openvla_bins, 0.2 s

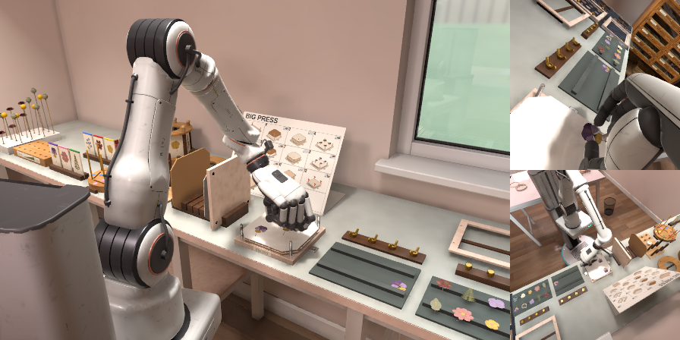R 94 166 1124, 4 93 37, 82 19 -55, 15, tips 24 39 155, 24 90 157, 9 62 99, -14 58 87, -31 57 79. Base. Camera 664, -2 -92 -39

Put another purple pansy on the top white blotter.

128 141 134 128 127 127 22 128 128 128 128 128 128 128 128 128 128 128 128 128 128 128 128 128 128
